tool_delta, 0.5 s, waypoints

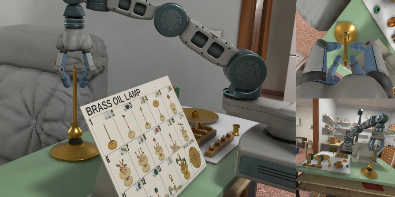R -213 260 1128, 0 100 0, 83 0 -55, 43, tips 0 -31 157, 31 0 157, 0 31 157, -31 0 157. Base. Camera 498, 1 26 96, 100 -4 0

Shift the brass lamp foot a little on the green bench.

R500500500500500500486t500509500i493500500m500493500r508500500 B500500500
